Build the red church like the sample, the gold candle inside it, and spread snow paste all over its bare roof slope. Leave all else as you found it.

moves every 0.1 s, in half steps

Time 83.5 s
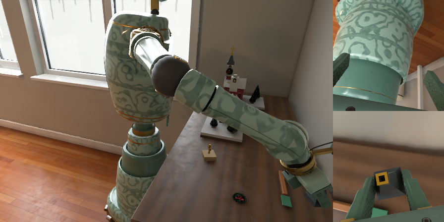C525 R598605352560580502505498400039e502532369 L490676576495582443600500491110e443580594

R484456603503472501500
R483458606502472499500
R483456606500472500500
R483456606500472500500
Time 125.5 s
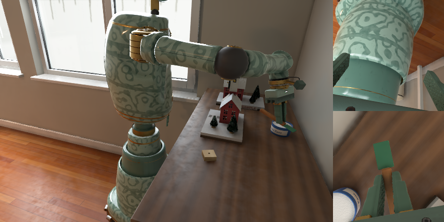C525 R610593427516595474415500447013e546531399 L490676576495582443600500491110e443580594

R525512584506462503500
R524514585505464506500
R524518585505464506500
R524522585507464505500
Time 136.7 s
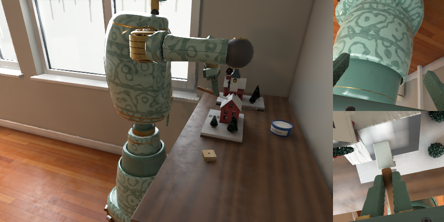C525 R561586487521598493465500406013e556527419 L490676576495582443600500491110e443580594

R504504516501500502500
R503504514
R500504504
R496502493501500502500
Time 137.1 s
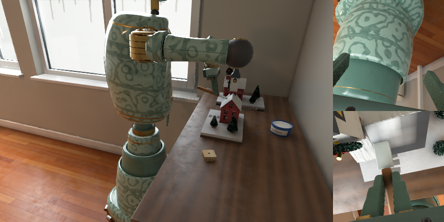C525 R561587489520598493466501406013e557528422 L490676576495582443600500491110e443580594

R493502486
R493504483
R493504486
R493504486499500503500
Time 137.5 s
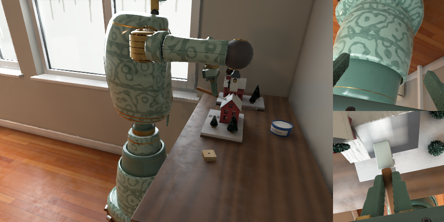C525 R560587486520598494466501406013e556528419 L490676576495582443600500491110e443580594

R494502489
hold
hold
hold
R503500501
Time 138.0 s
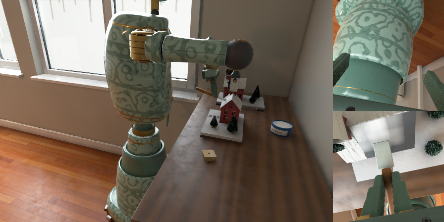C525 R559587485519598493466500406013e555528418 L490676576495582443600500491110e443580594

R505498506501502502500
R506498512502502504500
R506500515
R504502516
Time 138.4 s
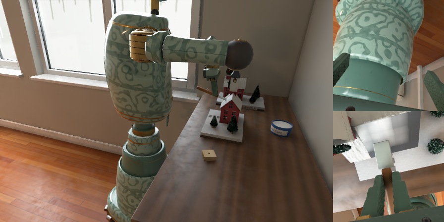C525 R560587487517598494465500406013e556528419 L490676576495582443600500491110e443580594

R504504516
R503504510501498502500
R499502498
R494502489501500502500
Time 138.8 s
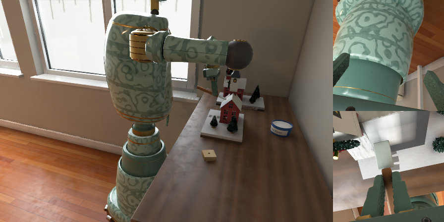C525 R561587489517598494465500406013e556529421 L490676576495582443600500491110e443580594

R492504484
R492504484
R493502483501500502500
R494502489
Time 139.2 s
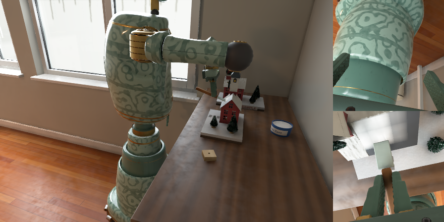C525 R559588486516599495465501406013e555529418 L490676576495582443600500491110e443580594

R498502501
R502504512
R505502518501500502500
R504502516
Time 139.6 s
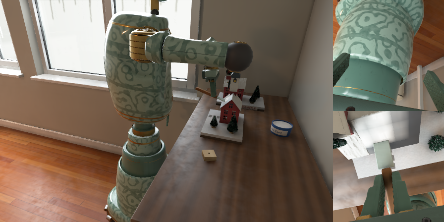C525 R559588487516599495465500406013e556530419 L490676576495582443600500491110e443580594

R506502515501500502500
R503504510
R497504499501500502500
R494502489
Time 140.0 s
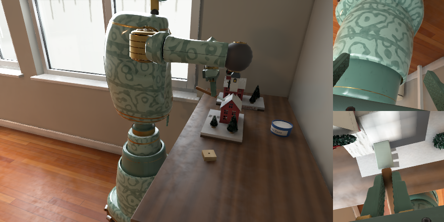C525 R559589490515599495465500406013e556530421 L489676576495582443600500491110e443580594

R493502483
R493502483
R494502485
R495502491
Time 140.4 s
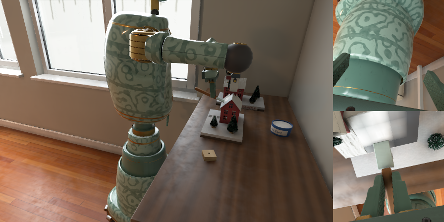C525 R558589487514599495465501406013e555531418 L490676576495582443600500491110e443580594

R500502500501500502500
R503502510
R506502515
R507502517
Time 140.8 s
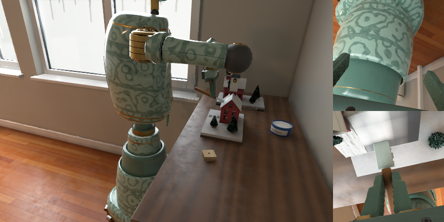C525 R558589488513599496465501406013e556531419 L490676576495582443600500491110e443580594

R507502517
R504502512
R499502498
R494502489501500502500
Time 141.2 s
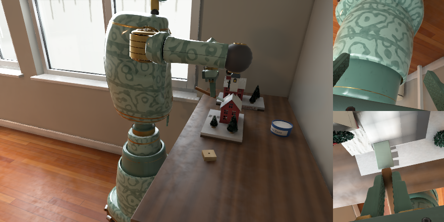C525 R558589490514599496465501406013e556531421 L490676576495582443600500491110e443580594

R494502485
R493500483
R493502483
hold
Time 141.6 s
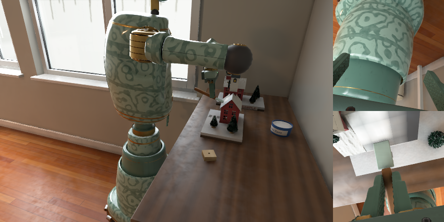C525 R557590487513599496465501406013e555532418 L490676576495582443600500491110e443580594

R501502502
R503500510
R506500515
R507502517501500502500
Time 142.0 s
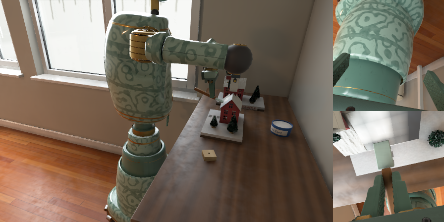C525 R557590488512599496465500406013e556532419 L490676576495582443600500491110e443580594

R506502515
R503502510
R499502498
R495502491
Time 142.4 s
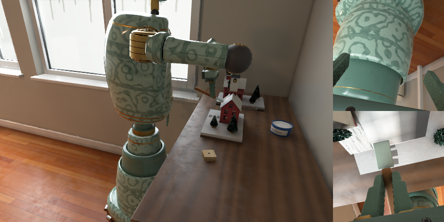C525 R558590490512599496465501406013e556532421 L490676576495582443600500491110e443580594

R494502485
R493502483
R493502483
R494502489
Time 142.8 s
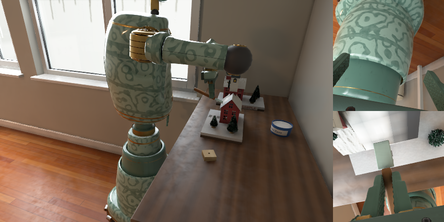C525 R556590487512599496465501406013e555532418 L490676576495582443600500491110e443580594

R500502500501500502500
R503502510
R506502515
R507502517
